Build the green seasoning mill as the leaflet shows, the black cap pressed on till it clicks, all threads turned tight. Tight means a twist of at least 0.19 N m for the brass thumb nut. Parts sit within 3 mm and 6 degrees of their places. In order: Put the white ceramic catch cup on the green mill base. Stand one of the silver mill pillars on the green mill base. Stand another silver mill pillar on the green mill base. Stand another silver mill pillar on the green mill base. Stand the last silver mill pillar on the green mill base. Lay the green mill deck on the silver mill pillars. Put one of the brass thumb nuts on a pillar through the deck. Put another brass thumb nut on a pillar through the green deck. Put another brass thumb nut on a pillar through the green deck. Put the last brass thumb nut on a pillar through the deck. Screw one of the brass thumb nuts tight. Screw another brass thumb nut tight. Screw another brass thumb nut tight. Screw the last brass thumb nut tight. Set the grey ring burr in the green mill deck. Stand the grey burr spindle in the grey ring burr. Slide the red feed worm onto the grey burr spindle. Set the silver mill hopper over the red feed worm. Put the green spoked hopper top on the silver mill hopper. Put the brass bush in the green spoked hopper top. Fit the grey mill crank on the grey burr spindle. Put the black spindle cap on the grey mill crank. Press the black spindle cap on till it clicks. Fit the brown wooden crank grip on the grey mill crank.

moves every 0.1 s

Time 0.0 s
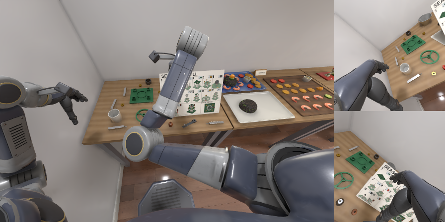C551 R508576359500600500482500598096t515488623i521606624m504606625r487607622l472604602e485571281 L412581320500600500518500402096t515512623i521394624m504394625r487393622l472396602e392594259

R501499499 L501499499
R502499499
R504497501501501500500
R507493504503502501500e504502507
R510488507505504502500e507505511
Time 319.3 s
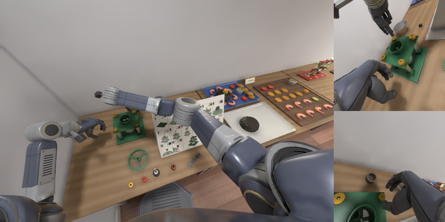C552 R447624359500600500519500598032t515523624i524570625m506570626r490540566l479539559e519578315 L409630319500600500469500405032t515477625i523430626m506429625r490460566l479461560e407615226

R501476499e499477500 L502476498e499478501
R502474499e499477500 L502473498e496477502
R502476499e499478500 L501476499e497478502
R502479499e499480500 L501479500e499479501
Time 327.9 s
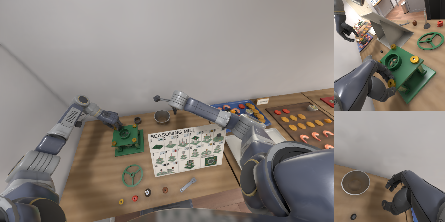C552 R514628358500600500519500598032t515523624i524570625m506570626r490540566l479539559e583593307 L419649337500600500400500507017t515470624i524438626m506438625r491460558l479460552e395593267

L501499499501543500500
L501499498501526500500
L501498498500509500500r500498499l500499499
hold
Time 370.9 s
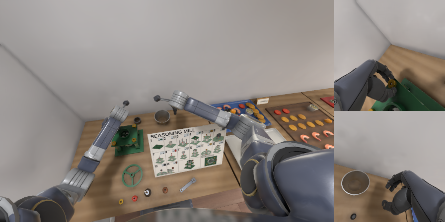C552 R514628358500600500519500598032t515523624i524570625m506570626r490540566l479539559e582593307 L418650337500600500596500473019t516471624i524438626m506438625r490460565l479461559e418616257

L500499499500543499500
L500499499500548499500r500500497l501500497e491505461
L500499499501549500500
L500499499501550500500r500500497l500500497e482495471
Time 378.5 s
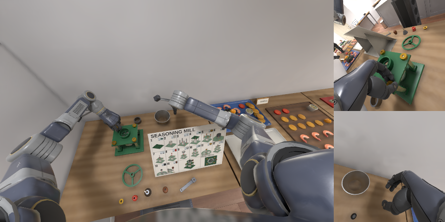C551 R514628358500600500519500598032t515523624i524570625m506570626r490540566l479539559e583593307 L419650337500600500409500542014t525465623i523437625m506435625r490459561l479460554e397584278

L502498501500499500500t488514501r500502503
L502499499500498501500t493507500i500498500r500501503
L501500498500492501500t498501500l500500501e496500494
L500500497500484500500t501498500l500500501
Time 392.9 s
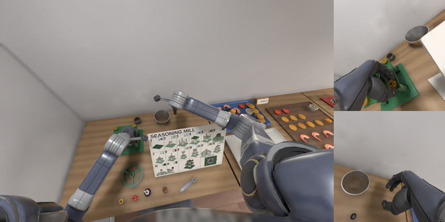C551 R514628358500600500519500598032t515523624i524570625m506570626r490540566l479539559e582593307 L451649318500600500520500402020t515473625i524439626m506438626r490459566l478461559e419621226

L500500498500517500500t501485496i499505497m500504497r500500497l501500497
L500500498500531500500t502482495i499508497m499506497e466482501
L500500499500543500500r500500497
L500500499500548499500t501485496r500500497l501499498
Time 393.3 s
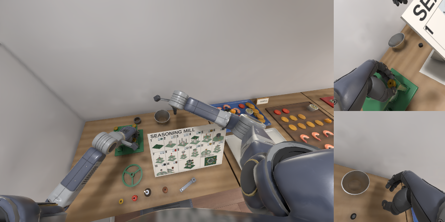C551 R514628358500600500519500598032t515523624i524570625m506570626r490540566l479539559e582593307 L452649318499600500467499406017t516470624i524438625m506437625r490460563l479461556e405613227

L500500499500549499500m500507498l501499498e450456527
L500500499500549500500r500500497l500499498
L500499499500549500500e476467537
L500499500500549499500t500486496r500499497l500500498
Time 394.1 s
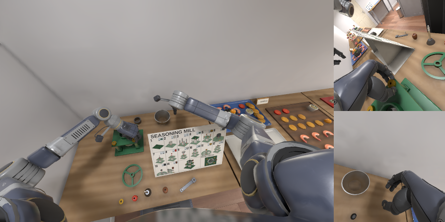C551 R514628358500600500519500598032t515523624i524570625m506570626r490540566l479539559e583593307 L452649318500600500403500525017t516470624i524439625m506438625r490459557l478459552e389590259

L501499499500549500500r500499499l500499499
L501499499500549500500
L501499498500549500500e525483543
L501499498500549500500
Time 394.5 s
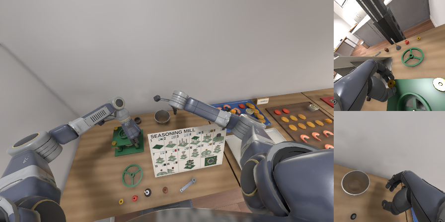C552 R514628358500600500519500598032t515523624i524570625m506570626r490540566l479539560e583593307 L452649317501600500445500583017t516470624i524439625m506438625r490458556l478458551e397583278

L500499498500549501500
L500499498500549501500e527485530
L500499498500546501500
L500499498500529501500
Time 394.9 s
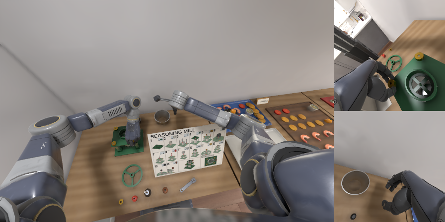C552 R514628358500600500519500598032t515523624i524570625m506570626r490540566l479539560e582593306 L451649317500600500510500600017t516470624i524439625m506438625r490458556l478458551e408577291

hold
L500499498t499485495r500499500
hold
Lt499489497i499506498m500505498
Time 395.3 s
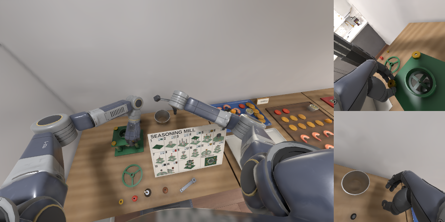C552 R514628358500600500519500598032t515523624i524570625m506570626r490540566l479539560e583593307 L452649317500600500513500599017t515471624i524439625m506438625r490457556l478458551e409576292

Lt500496499i500502499m500502499
Lt500501500i500499500m500499500r500501500
Lt500502500i500498500m500498500
L500498498501499500500t500503500i500496500m500496500
L500498499501492500500t500504500i500496500m500495500
L500500499500482500500t500504500i500494500m500495500r500502503l501502502e493503494
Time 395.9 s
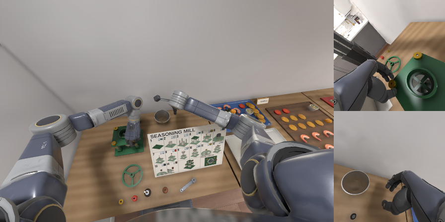C552 R514628358500600500519500598032t515523624i524570625m506570626r490540566l479539560e582593307 L452648317500600501508499600025t515475624i525435625m506434625r490458556l478458551e408577291

L499501499500469500500t500502500i499496500r500502506l500501503
L499500499500458500500l500501504e479511478
L500499499501452499500t500499500l500501503
L500499498501451499500r500500502l501503504e474514466
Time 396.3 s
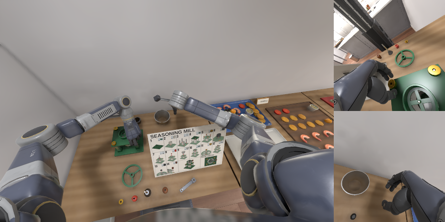C552 R514628358500600500519500598032t515523624i524570625m506570626r490540566l479539560e582593307 L452649317500600501452499588031t515477624i524431625m506431625r490460562l478459555e400581282

L500499498500451500500r500500502l501501504
L500499499500451500500r500500502l501501503e478515459
L500500499500452499500r500500502
L500500499500452499500r500500502l500500501e484515454
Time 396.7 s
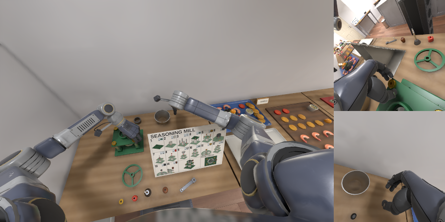C552 R514628358500600500519500598032t515523624i524570625m506570626r490540566l479539560e583593307 L452649318500600501405500532030t515476624i524431625m506431625r490460564l479461559e390588264

L501499499500451500500
L501499498500451500500
L501499499500452500500e496510459
L501500499500452500500
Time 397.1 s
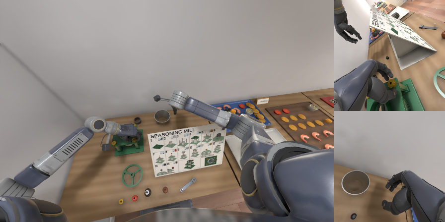C551 R514628358500600500519500598032t515523624i524570625m506570626r490540566l479539560e583593307 L452649318499600500408500460030t515476624i524431625m506431625r490460566l479461560e387593244

L501500499500451500500
L501500499500451500500e526534467
L501499499500451500500
L500499500500451500500
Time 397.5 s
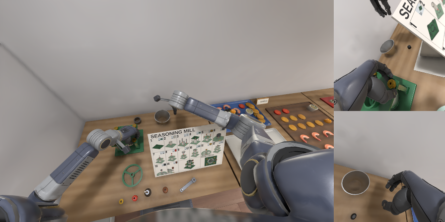C551 R514628358500600500519500598032t515523624i524570625m506570626r490540566l479539560e583593307 L452649317501600500459500409030t515476624i524431625m506431625r490460566l479461560e397607229

L499500500500450501500
L499500500500454501500
L499500499500471501500
hold
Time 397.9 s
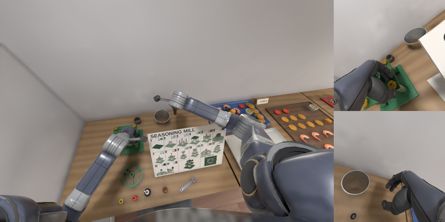C551 R514628358500600500519500598032t515523624i524570625m506570626r490540566l479539560e582593307 L451648318501600502519501402030t515476624i524431625m506431625r490460566l479461560e417620226

L499502498499498501500
hold
hold
L500501498499501500500t500496500i500504500m500504500
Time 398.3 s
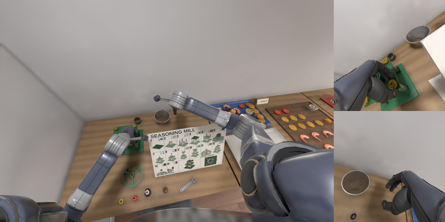C551 R514628358500600500519500598032t515523624i524570625m506570626r490540566l479539560e582593307 L452649318500600501521501402030t515476624i524431625m506431625r490460566l479461560e418620227

Lt500495500i500505500m500505500
L500501498t500495500i500505500
Lt500495500i500505500m500505500
L499501499t500501500i500505500m500505500
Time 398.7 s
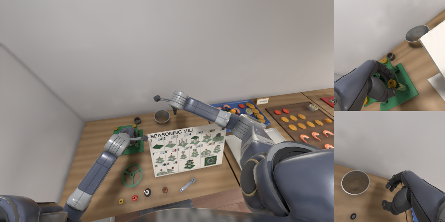C551 R514628358500600500519500598032t515523624i524570625m506570626r490540566l479539560e582593307 L451649318500600500521500402021t516472625i524436625m506436625r490460566l479461560e418620227

L500501499500502500500i500501500m500505500
L500501499499509500500t500495498i500502499m500501499
L500500498499517500500t501487496i499504498m500502498r500499498l500499498
L500500498500531500500t501483496i499508498m500505497r500500497l501500497e466482501
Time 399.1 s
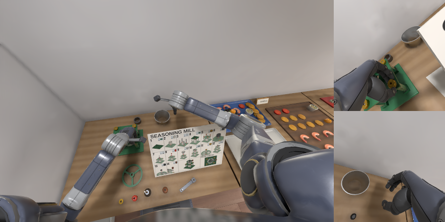C551 R514628358500600500519500598032t515523624i524570625m506570626r490540566l479539560e582593307 L451649318500600499511499401019t516472624i524437625m506438625r490460566l479461559e413618227

L501500498500543500500t500489497i499506498m500504498l501500497
L501500498500547499500t500491498m500505498r500500497l501500497
L501500498500547499500t500489497i499508498m500506498r500500497
L500500498500548499500t501487497m500507498l500500498e462456532
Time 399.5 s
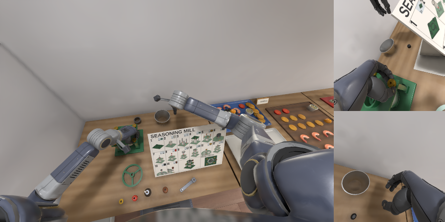C551 R514628358500600500519500598032t515523624i524570625m506570626r490540566l479539560e583593307 L452649318499600499443499418018t515470624i524437625m506437625r491460561l479461555e392602233

L500500499500548499500t501486496i498509497r500500497l500500498
L501500499500549499500i498509497m500507497l500500498
L501500498500549499500r500499497l500499498
L501499498500550499500
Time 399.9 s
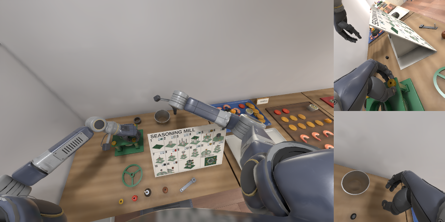C551 R514628358500600500519500598032t515523624i524570625m506570626r490540566l479539560e582593307 L451649318500600500403499476017t516470624i524437625m506438625r491460558l479460553e386590249

L501499498500550500500
L501499498500549500500r499499499l500499499
L501499498500549500500e520485549
L501499497500549500500
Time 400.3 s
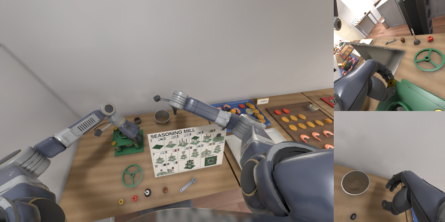C552 R514628358500600500519500598032t515523624i524570625m506570626r490540566l479539559e583593306 L452650317500600500413500549017t516470624i524437625m506438625r490459557l479459552e392586269

L500499497500549500500t500486496m500506498r500499499l500499499e526485544
L500499498499549500500
L500499498500549500500e529485535
L500499498500549500500
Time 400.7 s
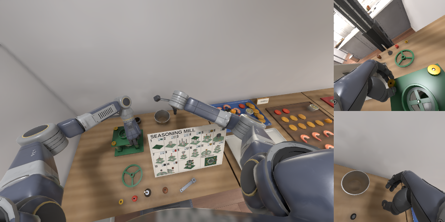C552 R514628358500600500519500598032t515523624i524570625m506570626r490540566l479539560e582593306 L452649317500600500469500595017t515470624i524438625m506438625r490458556l478458551e403579286

L500499498500547500500
L500499498500530500500e516492515
L499499498500511500500
hold
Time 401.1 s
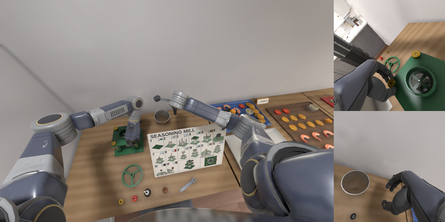C552 R514628358500600500519500598032t515523624i524570625m506570626r490540566l479539560e582593306 L451649317500600500515500599017t515470624i524438625m506438625r490458556l478458551e409576292

hold
Lt501488497i499506498m500505498r500499500
L500498498t500495499i500502499m500502499
Lt500501500i500499500m500499500r500501500
L499498499500498500500t500502500i500498500m500498500r500501500
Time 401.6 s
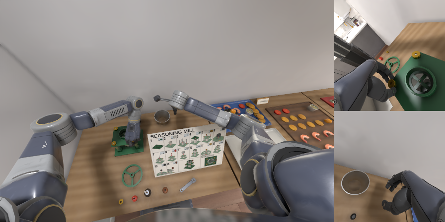C552 R514628358500600500519500598032t515523624i524570625m506570626r490540566l479539560e582593306 L451649317500600500515500599019t515472625i524437625m506438625r490457556l478458551e409576292

L499498499500491500500t500503500i500497500m500497500
L500499499500482500500t500503500i500496500m500496500
L500500499501469500500t500503500i500495500m500495500r500502502l500501501e486508487
L500500499501457500500r500501506l501502505
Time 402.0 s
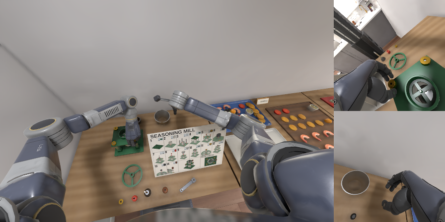C552 R514628358500600500519500598032t515523624i524570625m506570626r490540566l479539560e582593307 L451649317499600500478500598028t515475625i524432625m506432625r490459557l478459551e405578289

L499499499500452500500t500501500r500501505l500502504e475513472
L500499498500451499500l501502506
L500499499500451500500r500500502e474513463
L500500499500452500500r500500502l501501504
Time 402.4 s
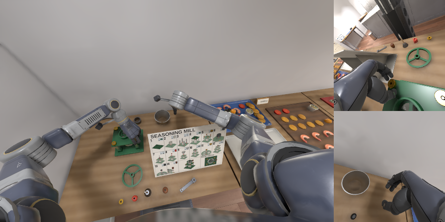C552 R514628358500600500519500598032t515523624i524570625m506570626r490540566l479539560e583593307 L452649317500600500423500564030t515476625i524431625m506431625r490460562l479461557e394584274

L501500499500452500500r500500502l500500502e479513456
L501499499500451500500r500500502
L500499499500451500500r500500502
L500500499500451500500r500500502e490510455
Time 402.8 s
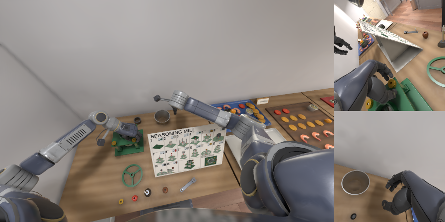C551 R514628358500600500519500598032t515523624i524570625m506570626r490540566l479539560e583593307 L451649318500600500401500486030t515476625i524431625m506431625r490460565l479461559e387590254

L501499499500452500500
L501499498500453500500
L501500498500453500500
L501500499500453500500e521531470
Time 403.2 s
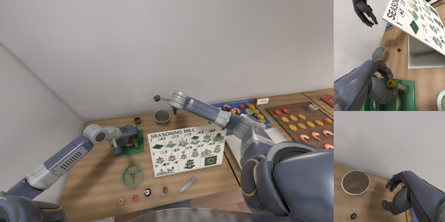C551 R514628358500600500519500598032t515523624i524570625m506570626r490540566l479539560e583593307 L452649317500600499434500425030t515476625i524431625m506431625r490460566l479461559e387595238

L501500500500453501500
L500500500500451501500
L499499500500450501500
L499499500500452501500
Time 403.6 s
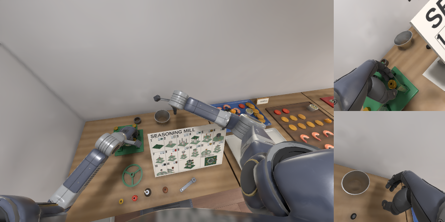C551 R514628358500600500519500598032t515523624i524570625m506570626r490540566l479539560e582593307 L452648318501600500501500400030t515476625i524431625m506431625r490460566l479461559e406614228

L499500499499467501500
L500501498499486501500
hold
hold
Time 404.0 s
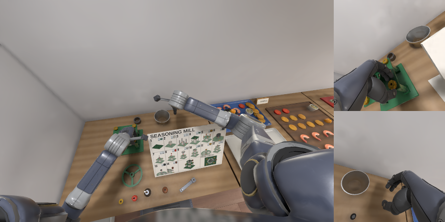C551 R514628358500600500519500598032t515523624i524570625m506570626r490540566l479539560e582593307 L451648318501600500522500402030t515476625i524431625m506431625r490460566l479461559e416620228

hold
hold
L500501498t500494500i500504500m500505500
hold
L500501499500501501500i500504500
